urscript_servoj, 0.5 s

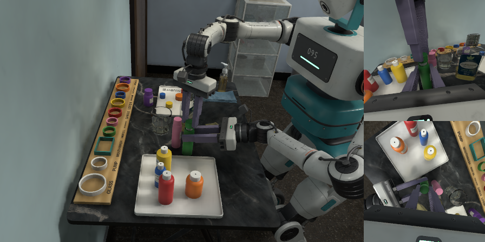R joints 94 2 -85 56 90 -97 -162, 549 2 141, 0 0 -100, 60 -80 0, 29. L joints 63 35 -99 114 -22 -55 -85, 555 -1 84, 86 -45 -24, -46 -89 0, 34. Torso joints 267. Base. Camera 848 784 710, -27 -78 -56, -96 28 7
servoj([1.6388, 0.0269, -1.4769, 0.9767, 1.5708, -1.6868, -2.8270]) # right
rq_move(198) # right
servoj([1.1079, 0.6111, -1.7309, 1.9885, -0.3825, -0.9571, -1.4774]) # left
rq_move(188) # left
set_torso([0.267])
set_base([0.000, 0.000, 0.0000])

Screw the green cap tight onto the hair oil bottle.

servoj([1.6261, 0.0274, -1.4803, 0.9796, 1.5630, -1.6768, -2.8080]) # right
rq_move(221) # right
servoj([1.1081, 0.6106, -1.7312, 1.9872, -0.3818, -0.9565, -1.4777]) # left
rq_move(207) # left
set_base([0.000, 0.000, 0.0004])
